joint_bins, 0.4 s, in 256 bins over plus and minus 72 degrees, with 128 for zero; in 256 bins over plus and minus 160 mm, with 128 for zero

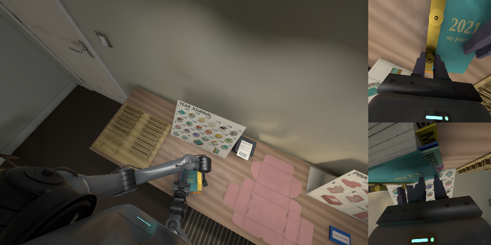R joints -21 7 -64 77 46 -4 11, 227 38 79, 79 25 -56, -30 95 0, 23. L joints 3 2 -45 81 -22 -81 91, 306 -30 86, 0 0 -100, -41 91 0, 24. Torso joints 755. Base. Head 29 68. Camera 210 27 983, 33 18 -93, 48 -88 0

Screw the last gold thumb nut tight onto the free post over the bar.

128 128 128 128 128 128 128 64 141 131 121 121 84 135 88 52 128 128 128 128 128 128
